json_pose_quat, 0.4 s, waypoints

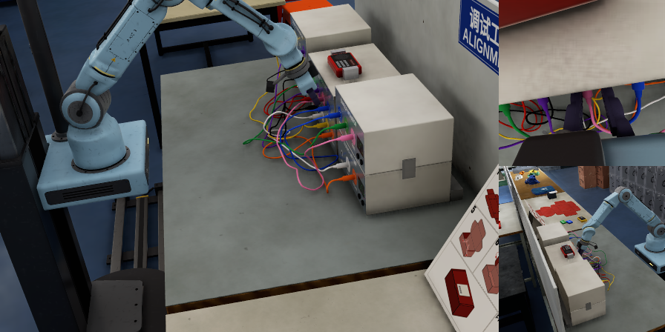R 676 -33 123, 40 0 -92, 0 -100 0, 24. Base. Camera 380 -1637 889, 5 86 -51, 99 -13 -11
{"arm": {"position": [0.676, -0.033, 0.123], "rotation": [0.002, -0.979, -0.001, -0.204], "gripper": 0.024}, "base": [0.000, 0.000, 0.000]}

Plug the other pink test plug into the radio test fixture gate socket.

{"arm": {"position": [0.670, -0.034, 0.130], "rotation": [0.002, -0.979, -0.001, -0.203]}}
